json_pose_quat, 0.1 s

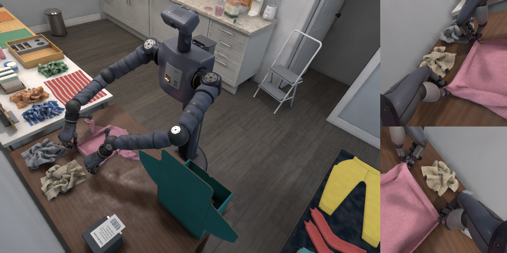R 670 -176 28, -2 4 -100, 87 49 1, 0, tips 16 39 125, 22 51 126, 4 47 125, -13 47 121, -28 49 109. L 658 24 35, -3 -5 -100, -88 48 0, 0, tips 15 -41 125, 23 -54 127, 3 -49 124, -12 -47 122, -27 -49 109. Base. Camera 877 757 1057, -56 -43 -71, -69 72 11
{"right": {"position": [0.670, -0.176, 0.028], "rotation": [0.018, -0.506, -0.862, -0.015], "gripper": 0.000, "thumb": [0.016, 0.039, 0.125], "index": [0.022, 0.051, 0.126], "middle": [0.004, 0.047, 0.125], "ring": [-0.013, 0.047, 0.121], "little": [-0.028, 0.049, 0.109]}, "left": {"position": [0.658, 0.024, 0.035], "rotation": [0.025, 0.512, -0.859, 0.013], "gripper": 0.000, "thumb": [0.015, -0.041, 0.125], "index": [0.023, -0.054, 0.127], "middle": [0.003, -0.049, 0.124], "ring": [-0.012, -0.047, 0.122], "little": [-0.027, -0.049, 0.109]}, "base": [0.000, 0.000, 0.000]}

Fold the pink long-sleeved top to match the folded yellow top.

{"right": {"position": [0.670, -0.178, 0.027], "rotation": [0.020, -0.506, -0.862, -0.013], "thumb": [0.022, 0.082, 0.099], "index": [0.018, 0.024, 0.112], "middle": [0.005, 0.036, 0.118], "ring": [-0.013, 0.048, 0.122]}, "left": {"position": [0.658, 0.020, 0.039], "rotation": [0.021, 0.501, -0.865, 0.014], "thumb": [0.022, -0.085, 0.098], "index": [0.019, -0.027, 0.113], "middle": [0.005, -0.039, 0.119], "little": [-0.027, -0.050, 0.109]}}
